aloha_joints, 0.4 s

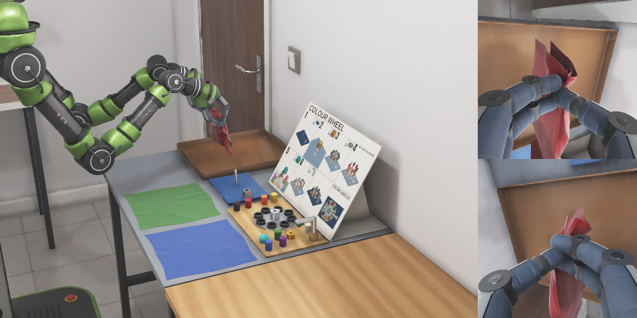R joints -15 24 104 -16 -61 -166, 715 -97 178, 48 0 -88, -88 1 -48, 0, tips 0 0 140, 12 2 144, -12 5 145. L joints -17 25 102 -18 -61 -165, 717 79 176, 47 0 -88, 88 -1 47, 0, tips 0 5 141, 12 -5 144, -12 -6 145. Torso joints 547. Base. Camera 9 -2105 972, 33 86 -40, 93 -36 -2
[-0.294, 0.432, 1.786, -0.309, -1.062, -2.882, 0.00, 0.000, 0.005, 0.141, 0.012, -0.005, 0.144, -0.012, -0.006, 0.145, -0.263, 0.418, 1.815, -0.288, -1.067, -2.893, 0.00, 0.000, 0.000, 0.140, 0.012, 0.002, 0.144, -0.012, 0.005, 0.145, 0.547, 0.000, 0.000, 0.000]

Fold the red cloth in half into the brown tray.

[-0.270, 0.531, 1.562, -0.342, -0.843, -2.836, 0.00, 0.000, -0.012, 0.132, 0.012, 0.010, 0.137, -0.012, 0.010, 0.137, -0.231, 0.514, 1.598, -0.305, -0.853, -2.863, 0.00, 0.000, 0.015, 0.131, 0.012, -0.011, 0.137, -0.012, -0.011, 0.137, 0.548, 0.000, 0.000, 0.000]
